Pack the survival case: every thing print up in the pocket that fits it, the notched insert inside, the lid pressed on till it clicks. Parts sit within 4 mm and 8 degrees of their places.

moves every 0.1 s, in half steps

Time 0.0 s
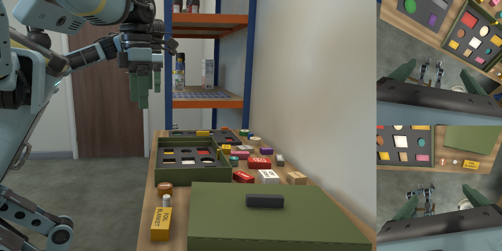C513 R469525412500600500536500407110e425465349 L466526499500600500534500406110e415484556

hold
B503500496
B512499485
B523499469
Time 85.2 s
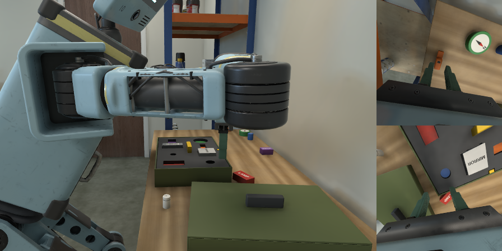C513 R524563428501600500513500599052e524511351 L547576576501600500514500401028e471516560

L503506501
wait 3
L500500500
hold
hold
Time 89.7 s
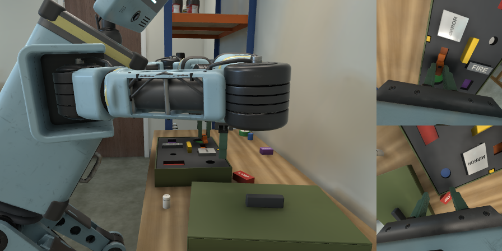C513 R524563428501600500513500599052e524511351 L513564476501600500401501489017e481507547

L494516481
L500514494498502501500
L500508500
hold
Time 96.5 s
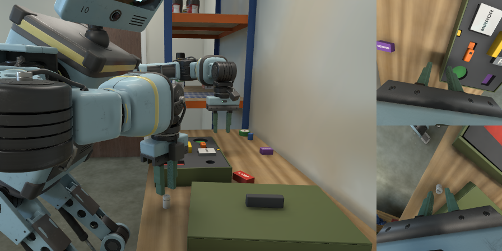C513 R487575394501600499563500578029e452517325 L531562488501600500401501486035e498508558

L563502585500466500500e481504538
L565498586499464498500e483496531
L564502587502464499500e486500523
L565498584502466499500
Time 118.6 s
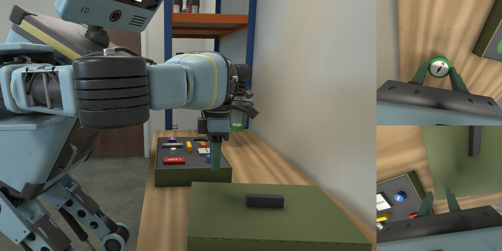C513 R518563404499600500501500400032e472510342 L547564514501600500400501492051e492510568

R573500426499504498500 L429500435e501492497
R572500429499506498500 L424500440
R568500432499506498500 L417500445
R562500438497504499500e510494511 L415500450
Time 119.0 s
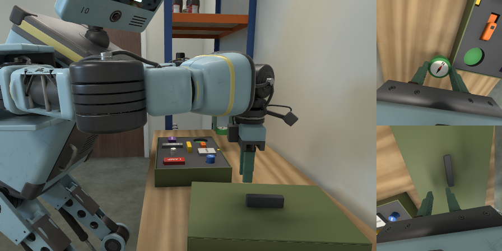C513 R534564388500600500497500400032e472511342 L530564500501600500400501493051e493509568

R546506454497504499500 L415500458
R529510472 L419500465
R513516487 L440506475
R505514496 L461512483
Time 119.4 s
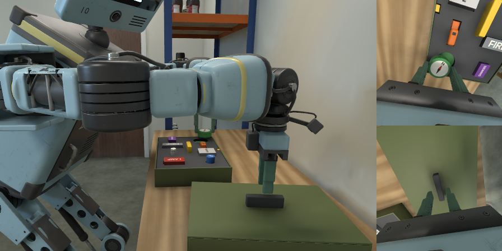C513 R540565381500600499495499400032e473511344 L514564492501600500400501493051e493510567

R503508501 L480516492
L493514498
L498508501
hold
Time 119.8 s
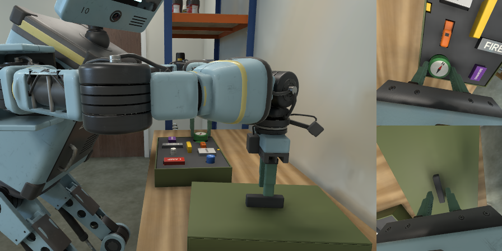C513 R541567381500600499495499400032e473512344 L510567491501600500400500493051e494511566

hold
hold
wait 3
R500506500 L503502501
R500512500 L503504501
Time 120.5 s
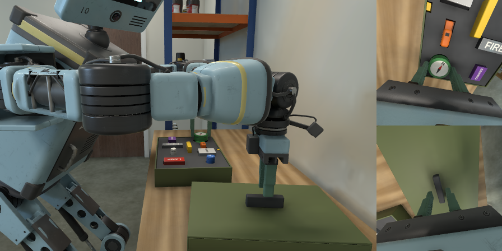C513 R541568381500600499495499400032e473512344 L510568491500600500400500493051e493511566

R499522498 L501508502
R499530498 L501510502
R500532500 L500512500e500498500
R501526502 L500512500
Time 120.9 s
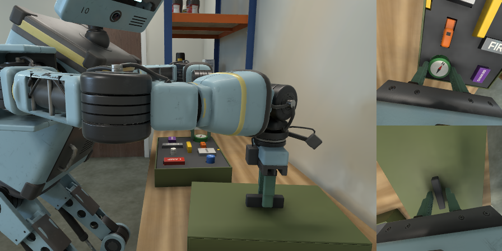C513 R541573381500600499495499400032e473515344 L510570491500600500400500493051e493512567

R500516500 L500510500
R500508500 L500506500
L500502500
hold
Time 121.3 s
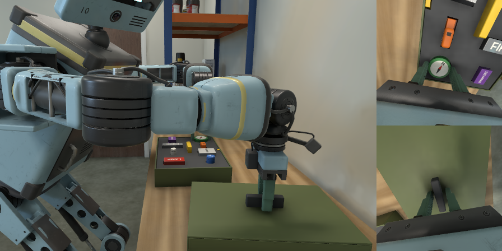C513 R541575381500600499495499400032e473516344 L511571491500600500400500493051e493512566

R500500500502500499469
hold
hold
hold
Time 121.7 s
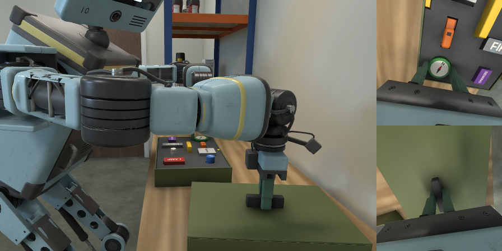C513 R541576381500600500495500400016e473516344 L511571491500600500400500493051e493512567

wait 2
R500492500 L500500500500500500505
R500480500
R501460502500498500500 L500490500
R496446508500496500500 L503478501
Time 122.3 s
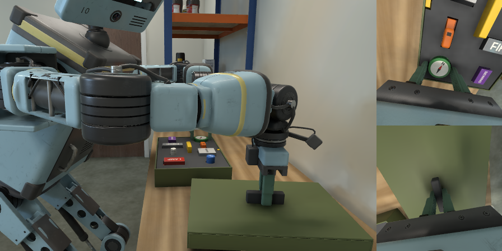C513 R541573381500600500496500400016e473514344 L511571491500600500400500493056e493512567

R488438523500488500500e501466502 L515460508
R481440538500478500500 L534450514
R472442557500466500500 L558456523
R466446570498458501500 L578472534
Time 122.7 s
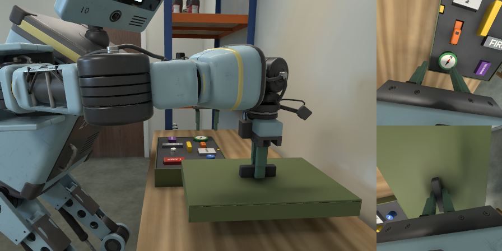C513 R538560387500600500509500400016e473508345 L516562493500600500400500493056e493508567

R462450577500454500500 L593488542
R459456582500452500500e514476525 L598498544e506496492
R459474580500452500500e517482526 L595500541499502498500
R461488580500452500500e521494531 L588500537
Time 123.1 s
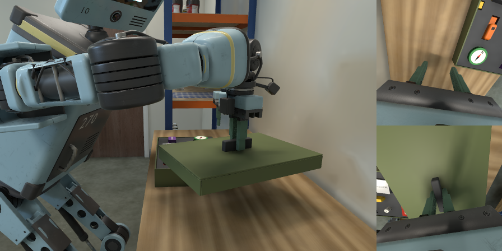C513 R528550407500600499548499412016e477504349 L539560503500600500400500493056e493507566

R461496580500452500500e521496533 L568506529
R461498582501452502500e523494539 L546512519
R459498580501452502500e524498543 L522516510
R459496580500452500500e522496543 L508516504
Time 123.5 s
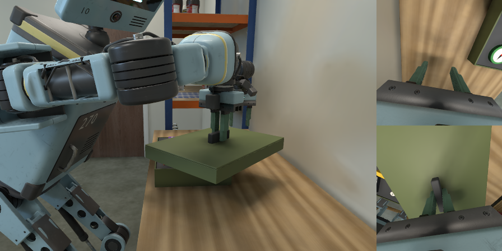C513 R519550425500600499577500436016e482503358 L550562508500600500400500493056e495509563

R461498580500454500500e524494547
R461498580500454500500
R461498580500452500500
R461496580500452500500
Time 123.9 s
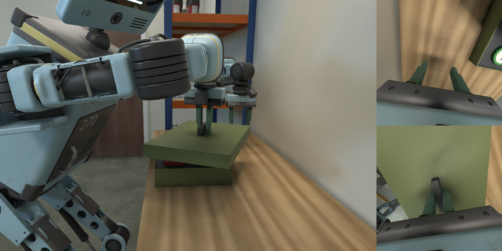C513 R511550440500600499594499465016e487503370 L550563508501600500400501493056e495510563

R460498578500454500500
R463498575500456500500 L500502500
R471504560500464500500e510496549
R478510543502474499500
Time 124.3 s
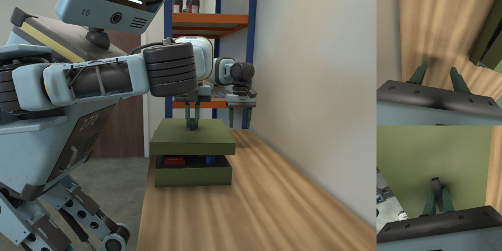C513 R502551459501600499600499502016e490503383 L550563508501600500400501493056e495509563

R489522525502486499500
R495532510
R499524503501500502500
R500514500
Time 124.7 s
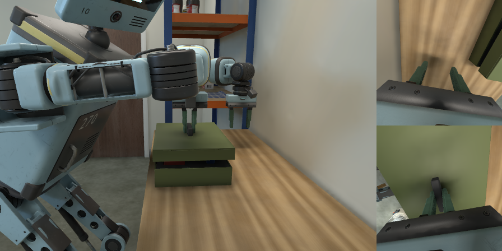C513 R500556462500600500600500509016e491506386 L550563508501600500400501493056e495509563

hold
hold
hold
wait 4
R498500501
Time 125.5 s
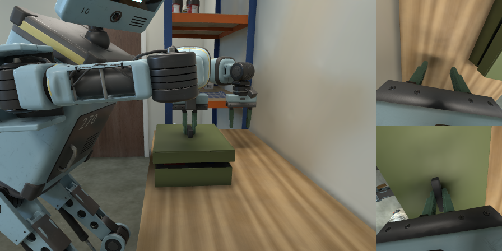C513 R500557462500600500600500509016e491506385 L550563508501600500400501493056e495509563

R498504501
R500506500
R500508500
R500508500
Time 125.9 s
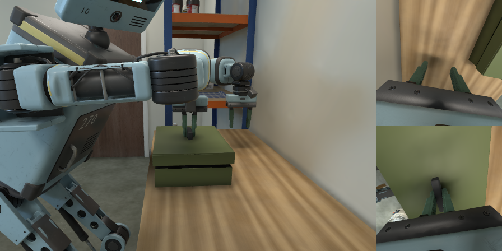C513 R500559462500600500600500509016e491507385 L550563508501600500400501493056e495509563

R500508500
R500508500
R500508500
R500508500
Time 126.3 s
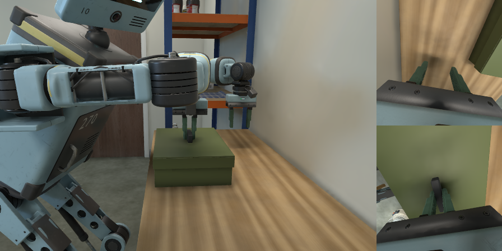C513 R500562462500600500600500509016e491509385 L550563508501600500400501493056e495509563

R500508500500500500500
R498508501
R498508501
R498508501
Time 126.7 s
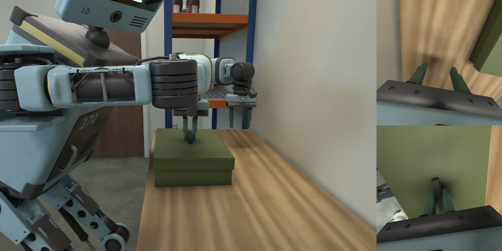C513 R501562462498600500600502509016e491510386 L550563508501600500400501493056e495509563

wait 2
R497504499
R497498499
R498492501
R498486501
